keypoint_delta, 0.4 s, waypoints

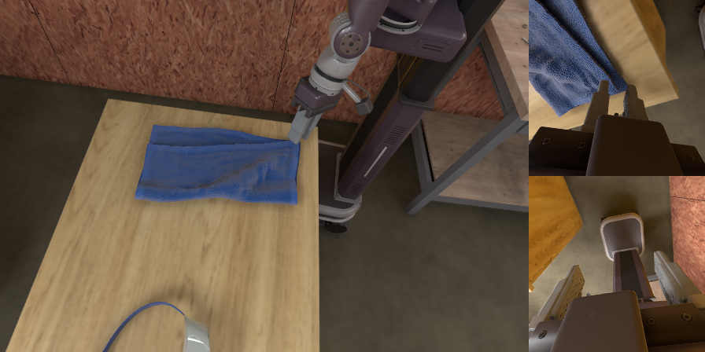R 78 388 903, 0 100 0, 18 0 98, 94. L 145 583 451, -20 95 -24, 72 31 62, 22. Camera 1635, 10 86 50, 99 -12 0

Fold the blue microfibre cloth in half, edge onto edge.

R501500501501499500501500500 L465457494494502518503501498
